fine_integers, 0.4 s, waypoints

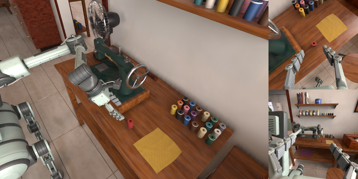R 422 -106 428, -12 99 -7, 97 10 -20, 116. L 495 547 143, 23 44 -87, 89 -45 0, 69. Camera 848 309 682, -53 48 -70, 64 77 5
42218,-10574,42785,-12740,-11683,-9405,11600,49547,54737,14293,-23878,-14639,-6447,6946

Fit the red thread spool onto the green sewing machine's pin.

42214,-10573,42774,-12731,-11685,-9395,11599,50446,55809,11693,-23715,-14850,-6414,6946
